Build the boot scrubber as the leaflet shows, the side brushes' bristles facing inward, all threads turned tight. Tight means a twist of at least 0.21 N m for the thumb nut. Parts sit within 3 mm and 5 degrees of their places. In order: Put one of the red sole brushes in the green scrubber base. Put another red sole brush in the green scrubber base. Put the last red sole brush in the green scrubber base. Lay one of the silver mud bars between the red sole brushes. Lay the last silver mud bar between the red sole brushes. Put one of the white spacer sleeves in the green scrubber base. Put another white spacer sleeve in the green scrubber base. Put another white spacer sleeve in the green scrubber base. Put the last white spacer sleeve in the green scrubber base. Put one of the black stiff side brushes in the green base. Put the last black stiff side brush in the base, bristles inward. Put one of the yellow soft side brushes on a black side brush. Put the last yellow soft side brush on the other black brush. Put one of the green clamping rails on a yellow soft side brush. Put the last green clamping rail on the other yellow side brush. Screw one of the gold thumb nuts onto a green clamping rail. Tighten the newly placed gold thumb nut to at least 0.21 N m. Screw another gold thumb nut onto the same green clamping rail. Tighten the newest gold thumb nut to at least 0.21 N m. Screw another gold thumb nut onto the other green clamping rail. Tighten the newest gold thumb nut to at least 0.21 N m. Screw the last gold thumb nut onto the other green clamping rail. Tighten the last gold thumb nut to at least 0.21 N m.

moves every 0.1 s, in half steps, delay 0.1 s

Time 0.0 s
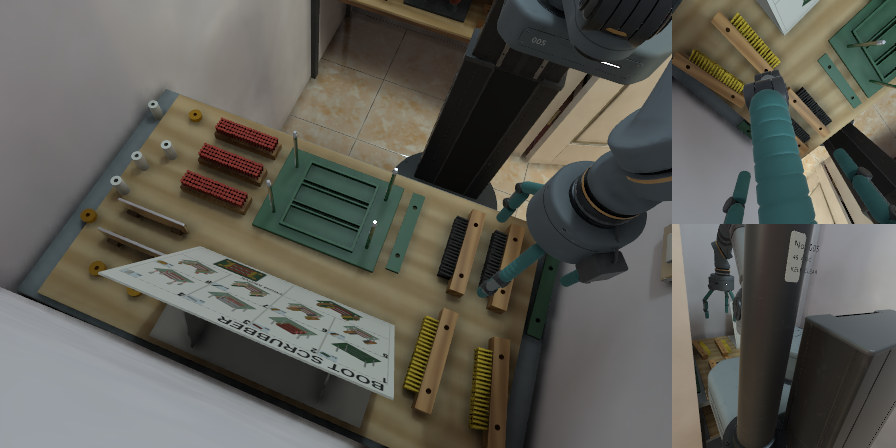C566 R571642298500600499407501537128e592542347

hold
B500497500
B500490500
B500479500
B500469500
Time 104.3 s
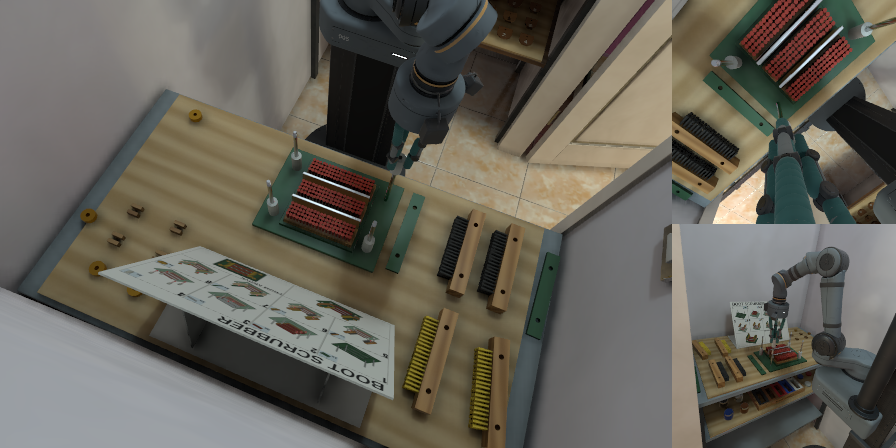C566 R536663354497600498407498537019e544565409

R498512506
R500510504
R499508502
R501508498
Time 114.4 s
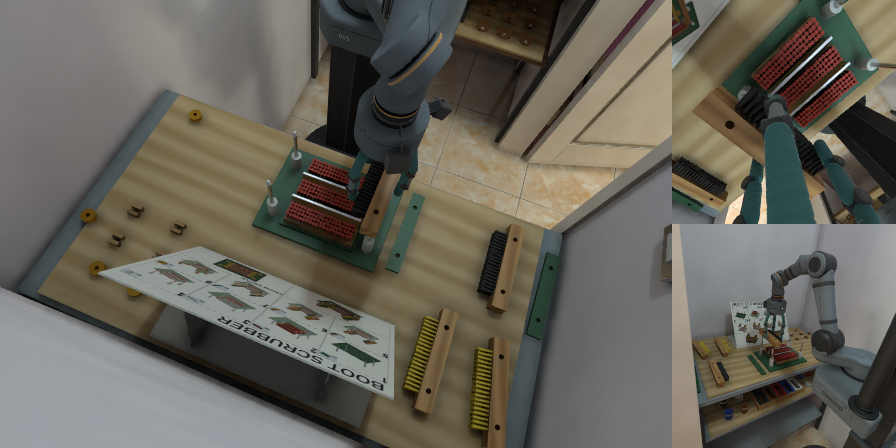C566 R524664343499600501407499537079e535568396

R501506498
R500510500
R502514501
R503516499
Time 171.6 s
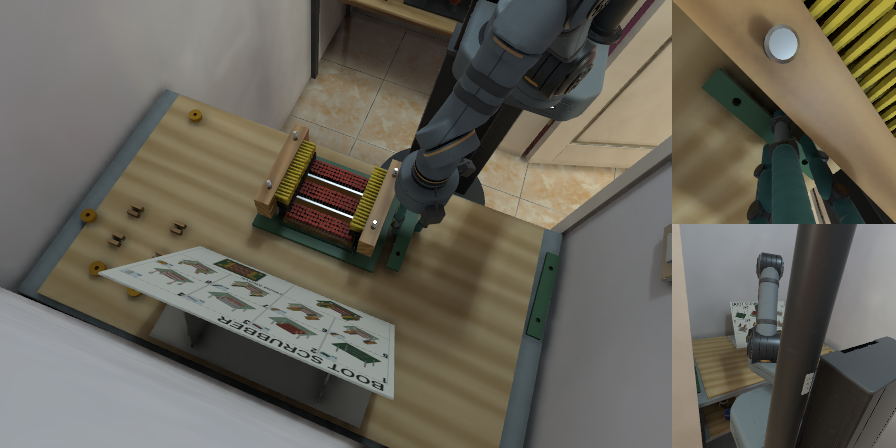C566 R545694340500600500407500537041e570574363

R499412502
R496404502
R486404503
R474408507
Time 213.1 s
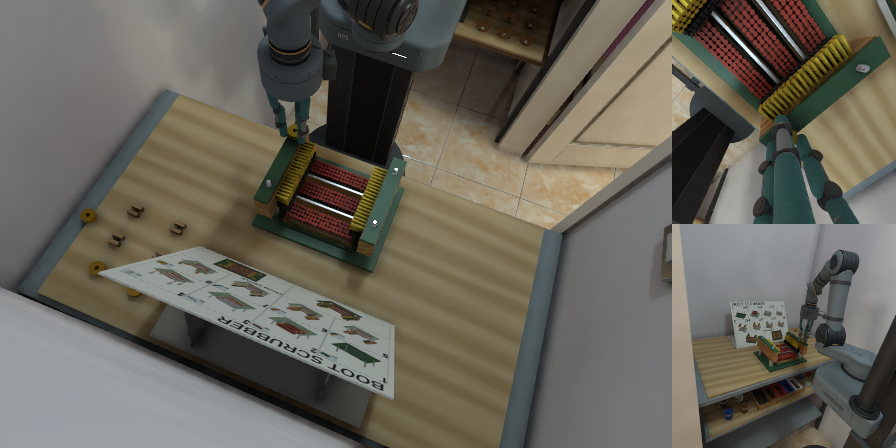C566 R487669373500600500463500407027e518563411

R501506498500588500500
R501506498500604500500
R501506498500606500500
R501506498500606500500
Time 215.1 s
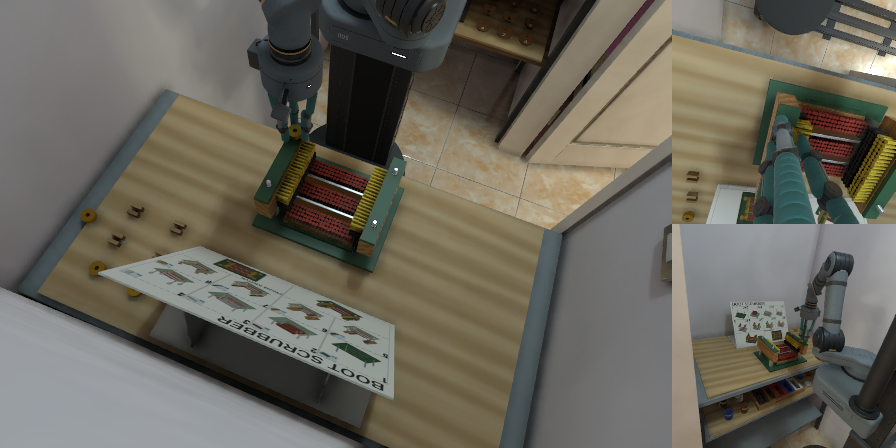C566 R486669373500600499592501539027e523566408

R500506500501606498500
R500506500500606500500
R500506500502606501500
R500506500501606498500
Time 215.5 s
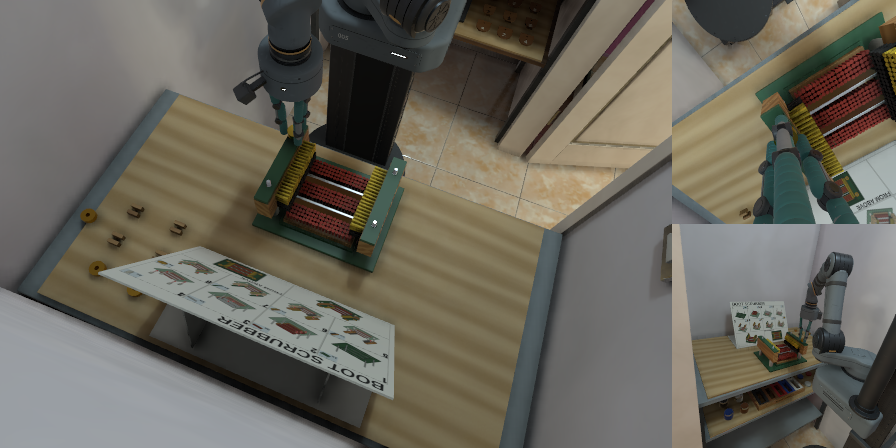C566 R486669373500600499592500461027e524566408

R500506500500600500500
R500506500500562500500
R500506500501522498500
hold
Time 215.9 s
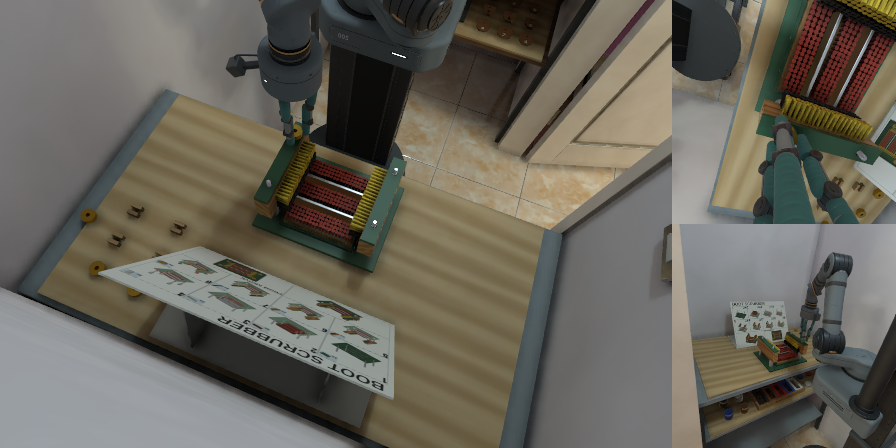C566 R486669373500600499564500423027e524566408

hold
R500506500500500500510
R500506500500500500509
hold
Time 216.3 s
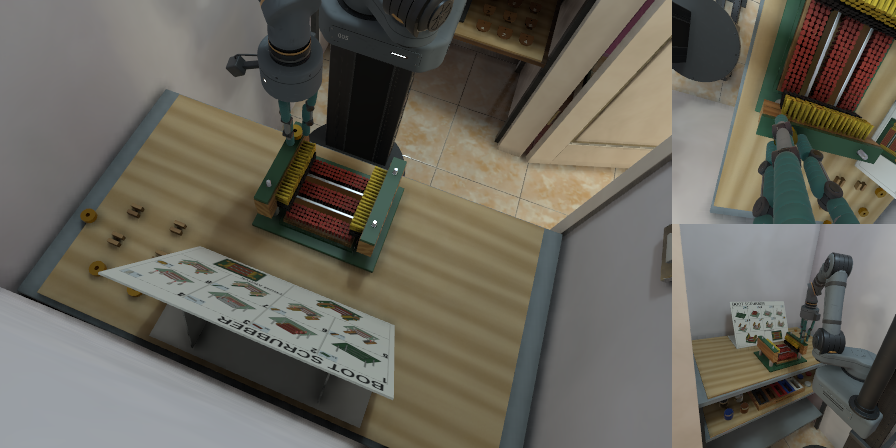C566 R486670373500600499564500423033e524567408

hold
R503500499500492500500
R501500498500454500500e503504499
R500500500500412500500
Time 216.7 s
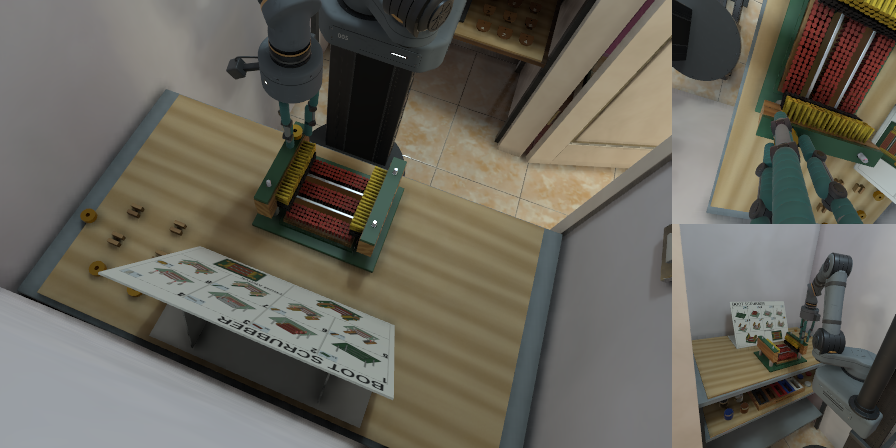C566 R487670373500600499575500434036e524567408

R500500500500394500500
R500500500500392500500
R500500500500392500500
R500500500500390500500
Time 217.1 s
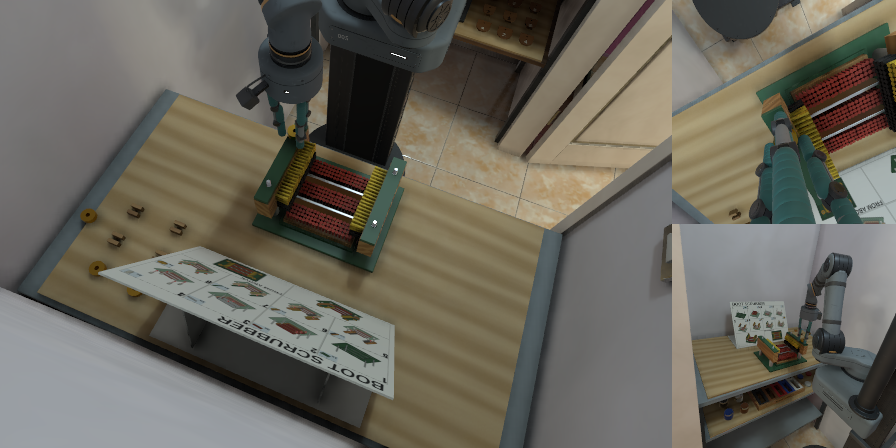C566 R487670373500600499600500509036e524566408

R500500500500390500500
R498500499500392500500
R500500500501392498500
R499500502501390498500
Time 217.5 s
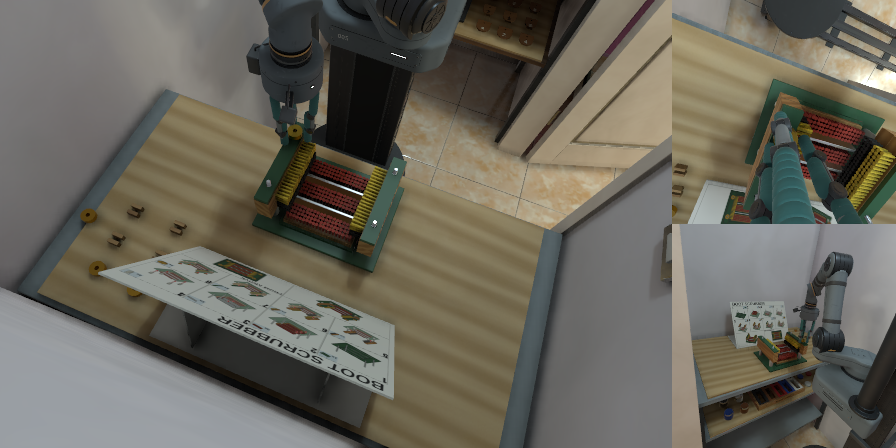C566 R487670373500600500551500586036e523566408

R500500500498390499500
R500500500498392499500
R500500500500392500500e499500497
R500500500501392498500
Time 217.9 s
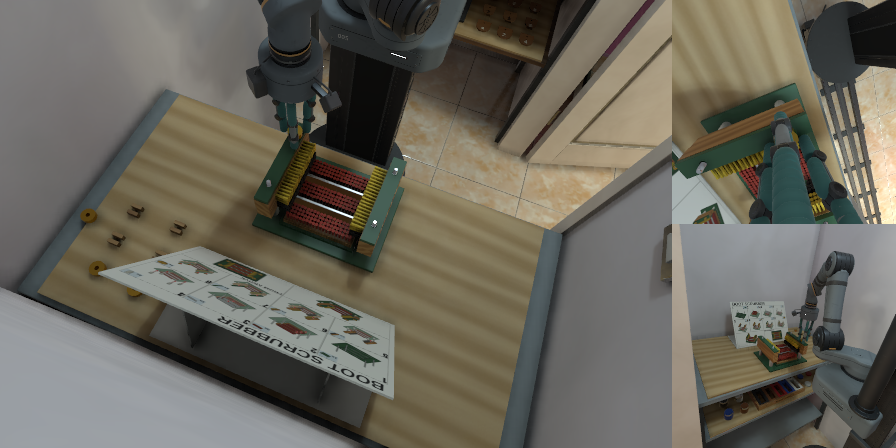C566 R486670373500600499481501598036e522565408

R502500501501390498500
R499500502500390500500
R497500501500392500500
R500500500500392500500
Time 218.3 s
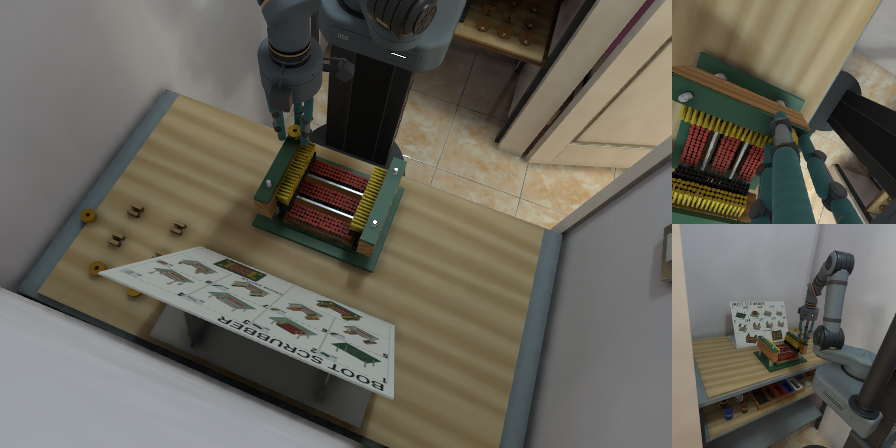C566 R486670373500600500410500543036e521564408

R501500498501390498500
R500500500499390497500
R500500500498392499500
R500500500500392500500
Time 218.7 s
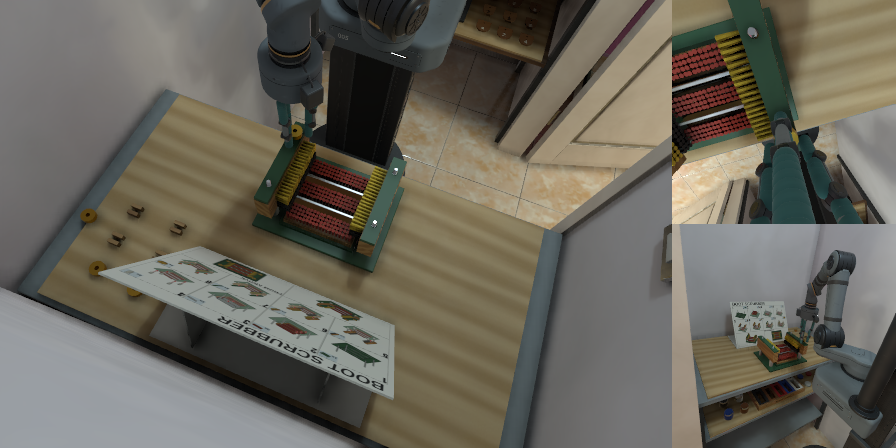C566 R486670373500600499404500471036e520564409

R500500500500392500500e497500501
R500502500501392498500
R500500500500390500500
R500500500500390500500
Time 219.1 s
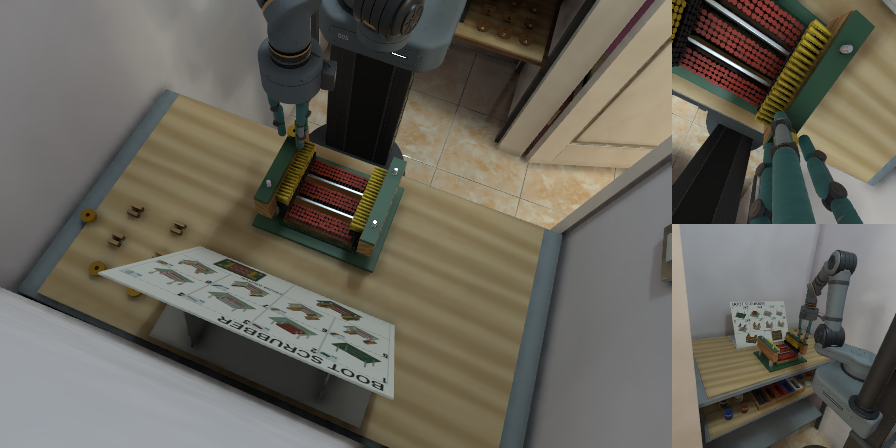C566 R487670373500600500457500410036e518563410

R500500500500392500500
R500500500500400500500
R500500500500436500500
hold
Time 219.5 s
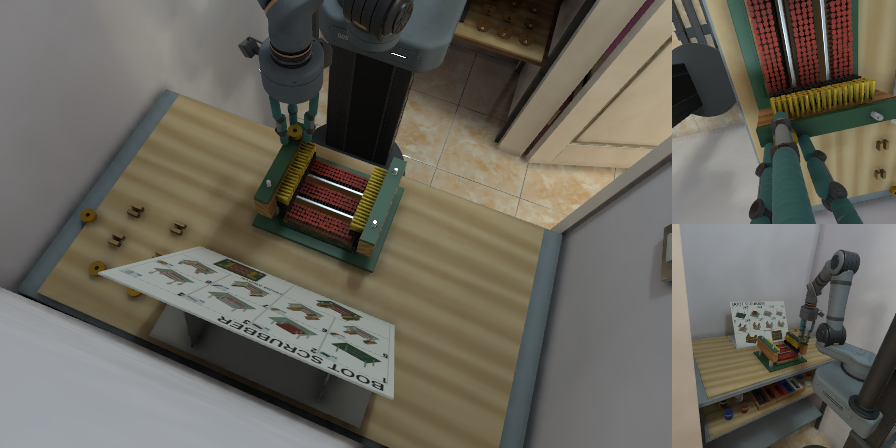C566 R487670373499600500524500403036e516563412

hold
R500500500501502498485
hold
R498500499500500500500
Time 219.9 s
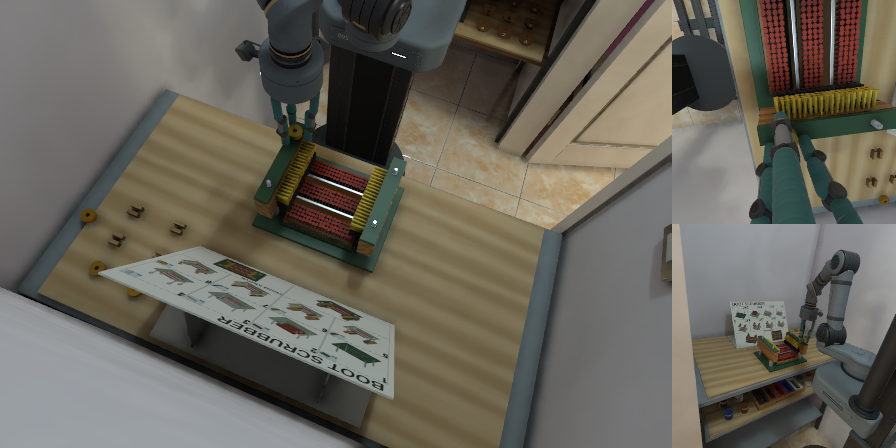C566 R487670373500600500525500403031e516563411

hold
hold
hold
R498500499500508500493
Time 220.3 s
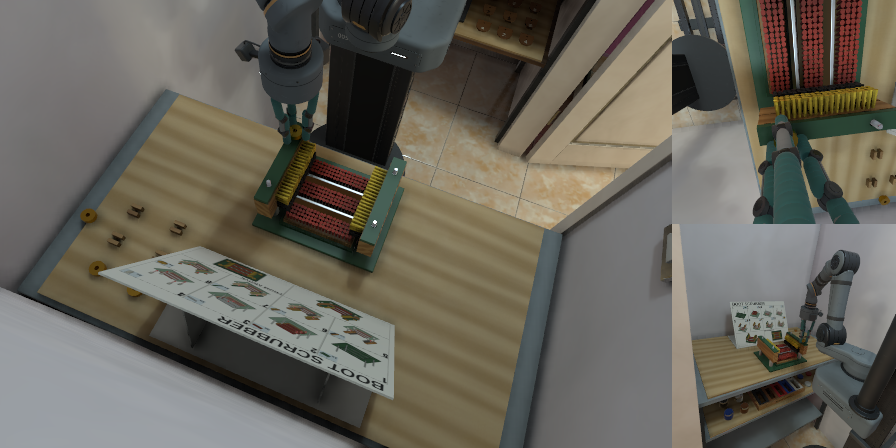C566 R487670373500600500525500403027e516563411

R498500499500546500504
R498500499499588502500
R500500500499606502500
R500500500500608500500
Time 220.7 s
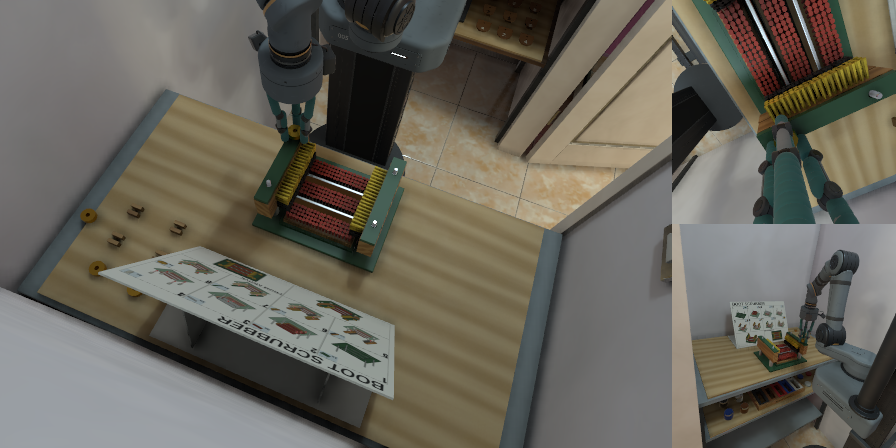C566 R487670373500600500471500404027e517563411

R500500500500610500500
R500500500500610500500
R500500500500610500500
R500500500500610500500e514506493
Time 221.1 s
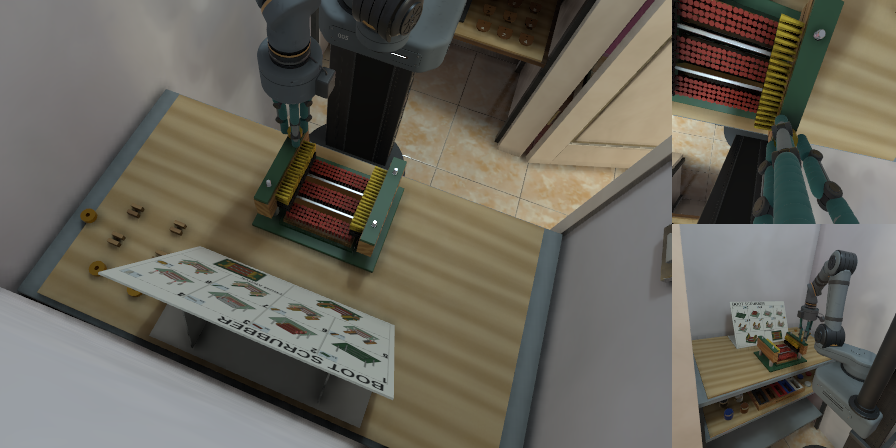C566 R486670373500600499409500458027e519564409

R500500500500608500500
R502500501502608501500
R502500501502610501500
R502500501500610500500
